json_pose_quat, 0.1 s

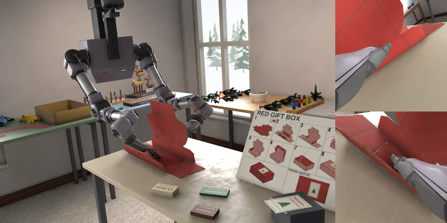R 544 -107 763, 2 -12 -99, -12 98 -12, 29, tips 55 104 74, 30 143 97, 5 153 102, -20 145 97, -44 123 85. L 510 178 783, 4 -29 -96, -13 95 -29, 29, tips 56 -104 74, 30 -140 101, 5 -155 100, -20 -145 98, -45 -123 84. Base. Camera 1922 -696 1366, -85 48 -23, 51 86 -9
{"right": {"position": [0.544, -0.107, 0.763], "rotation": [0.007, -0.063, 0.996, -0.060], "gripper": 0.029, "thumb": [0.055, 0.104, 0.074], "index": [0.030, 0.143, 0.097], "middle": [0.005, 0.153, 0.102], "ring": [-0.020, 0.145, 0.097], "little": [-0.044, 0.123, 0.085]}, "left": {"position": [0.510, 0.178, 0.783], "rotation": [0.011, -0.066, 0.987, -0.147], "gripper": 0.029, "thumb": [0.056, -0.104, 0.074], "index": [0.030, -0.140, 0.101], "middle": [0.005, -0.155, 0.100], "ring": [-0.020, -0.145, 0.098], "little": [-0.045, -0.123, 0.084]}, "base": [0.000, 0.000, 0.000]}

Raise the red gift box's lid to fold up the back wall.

{"right": {"position": [0.542, -0.110, 0.759], "rotation": [0.004, -0.060, 0.995, -0.079], "gripper": 0.015, "thumb": [0.056, 0.104, 0.074], "index": [0.030, 0.144, 0.096], "middle": [0.005, 0.144, 0.111], "ring": [-0.020, 0.145, 0.098]}, "left": {"position": [0.507, 0.175, 0.777], "rotation": [0.010, -0.070, 0.990, -0.123], "index": [0.030, -0.143, 0.097], "middle": [0.005, -0.156, 0.099], "little": [-0.044, -0.124, 0.084]}}
